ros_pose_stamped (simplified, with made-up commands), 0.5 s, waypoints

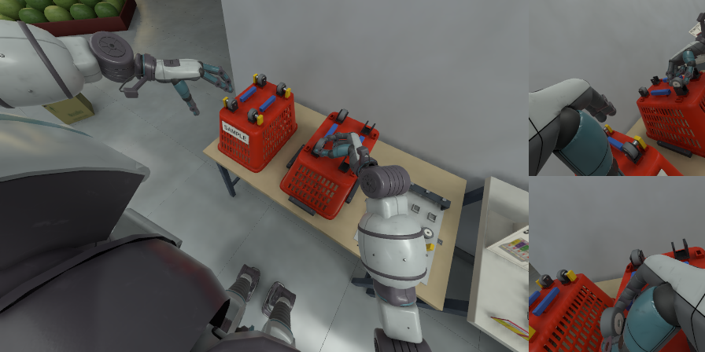R 577 34 299, 12 82 -56, 99 -15 -1, 26, tips 21 25 153, 22 87 155, 9 56 79. L 481 430 417, 31 -29 -91, -68 60 -42, 119, tips 21 14 152, 30 -130 154, 6 -130 154. Base. Camera 107 31 809, 43 23 -87, 47 -88 0
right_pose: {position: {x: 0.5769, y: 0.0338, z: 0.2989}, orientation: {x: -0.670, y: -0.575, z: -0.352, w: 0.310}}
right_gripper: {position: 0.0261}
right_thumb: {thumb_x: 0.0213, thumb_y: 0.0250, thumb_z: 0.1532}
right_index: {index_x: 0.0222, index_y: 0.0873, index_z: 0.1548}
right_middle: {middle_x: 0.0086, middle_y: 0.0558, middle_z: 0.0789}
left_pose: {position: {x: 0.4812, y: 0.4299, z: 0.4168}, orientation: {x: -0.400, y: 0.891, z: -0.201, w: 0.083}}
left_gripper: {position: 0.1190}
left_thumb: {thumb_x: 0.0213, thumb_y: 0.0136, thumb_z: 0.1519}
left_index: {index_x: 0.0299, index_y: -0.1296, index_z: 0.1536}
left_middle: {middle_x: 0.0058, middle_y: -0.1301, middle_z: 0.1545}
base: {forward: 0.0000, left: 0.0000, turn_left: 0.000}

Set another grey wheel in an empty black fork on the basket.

right_pose: {position: {x: 0.5769, y: 0.0341, z: 0.2779}, orientation: {x: -0.670, y: -0.575, z: -0.353, w: 0.310}}
right_gripper: {position: 0.0111}
right_thumb: {thumb_x: 0.0226, thumb_y: 0.0417, thumb_z: 0.1502}
right_index: {index_x: 0.0244, index_y: 0.0713, index_z: 0.1514}
right_middle: {middle_x: 0.0086, middle_y: 0.0550, middle_z: 0.0795}
left_pose: {position: {x: 0.4812, y: 0.4298, z: 0.4170}, orientation: {x: -0.400, y: 0.891, z: -0.201, w: 0.083}}
left_middle: {middle_x: 0.0057, middle_y: -0.1301, middle_z: 0.1545}
